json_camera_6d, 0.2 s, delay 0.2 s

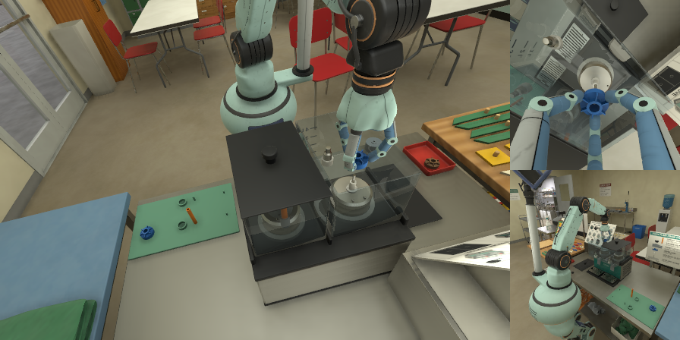R 205 -28 497, 15 70 70, 40 61 -69, 37, tips 0 -27 146, 22 12 146, -23 13 146. Base. Camera 1418, -15 -70 -70
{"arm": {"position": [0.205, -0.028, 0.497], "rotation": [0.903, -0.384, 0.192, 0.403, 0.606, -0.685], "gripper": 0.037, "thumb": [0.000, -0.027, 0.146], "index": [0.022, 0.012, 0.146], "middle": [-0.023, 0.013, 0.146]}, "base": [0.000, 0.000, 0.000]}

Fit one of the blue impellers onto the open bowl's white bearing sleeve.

{"arm": {"position": [0.208, -0.018, 0.505], "rotation": [0.903, -0.385, 0.192, 0.404, 0.605, -0.686], "gripper": 0.022, "thumb": [0.000, -0.018, 0.144], "index": [0.014, 0.006, 0.142], "middle": [-0.014, 0.007, 0.143]}, "base": [0.000, 0.000, 0.000]}
